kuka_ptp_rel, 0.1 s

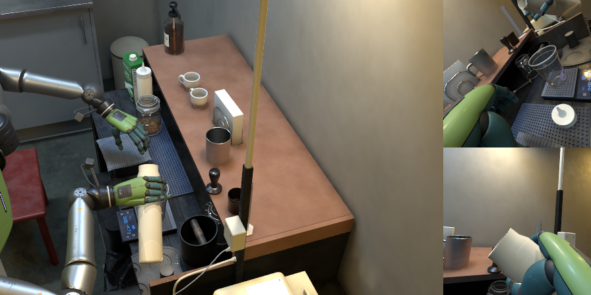R joints 73 2 -93 107 -15 -85 119, 509 212 1116, 62 57 -53, 73 -17 67, 16, tips 16 26 121, 21 62 122, 4 50 123, -12 51 116, -28 95 107. L joints 100 120 -109 120 111 -36 -39, 358 474 1008, 26 -12 -96, -88 37 -29, 82, tips 15 2 125, 21 -95 126, 4 -95 125, -13 -95 122, -27 -95 107. Camera 756 -840 2243, -5 74 -67, 99 10 3

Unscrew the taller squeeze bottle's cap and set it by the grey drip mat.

R: PTP_REL {A1 0.23, A2 -1.10, A3 -1.05, A4 -1.10, A5 0.71, A6 -0.46, A7 -2.52}
R: GRIP(0.6)
R: SET_middle({middle_x 0.2, middle_y -0.9, middle_z 0.1})
R: SET_little({little_x -1.0, little_y 0.0, little_z 0.1})
L: PTP_REL {A1 1.41, A2 0.84, A3 -0.83, A4 -0.65, A5 1.89, A6 -0.95, A7 -3.38}
L: GRIP(81.1)
